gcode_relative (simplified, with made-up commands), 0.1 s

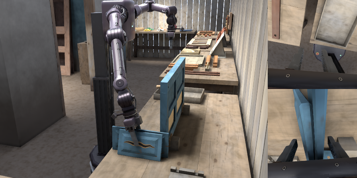R 301 -744 75, 31 -13 -94, 12 99 -10, 70. L 388 301 377, -1 1 -100, 0 -100 -1, 40. Base. Camera 516 -1850 692, -20 93 -30, 98 20 -3

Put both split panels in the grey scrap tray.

T1 G91 G1 X0.2 Y-0.4 Z0.1 A0.1 B0.0 C0.0 S29.8
